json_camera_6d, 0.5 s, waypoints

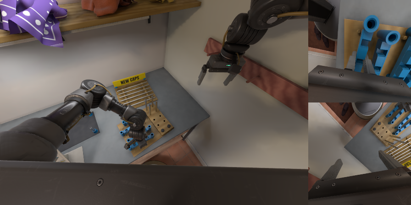R 265 -92 473, 0 57 82, -100 -2 1, 110. L -88 271 718, 0 57 82, -49 -72 50, 21. Base. Head 1 54. Camera 776, 0 -57 -82
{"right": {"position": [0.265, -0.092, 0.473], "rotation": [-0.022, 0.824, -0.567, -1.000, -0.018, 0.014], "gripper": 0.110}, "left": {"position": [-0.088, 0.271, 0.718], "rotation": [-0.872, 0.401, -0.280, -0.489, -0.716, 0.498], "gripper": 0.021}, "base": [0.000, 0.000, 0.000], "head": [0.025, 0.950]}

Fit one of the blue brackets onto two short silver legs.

{"right": {"position": [0.265, -0.092, 0.473], "rotation": [-0.023, 0.824, -0.566, -1.000, -0.018, 0.014], "gripper": 0.110}, "left": {"position": [-0.102, 0.229, 0.675], "rotation": [-0.891, 0.370, -0.262, -0.453, -0.733, 0.508], "gripper": 0.000}, "base": [0.000, 0.000, 0.000], "head": [0.025, 0.950]}
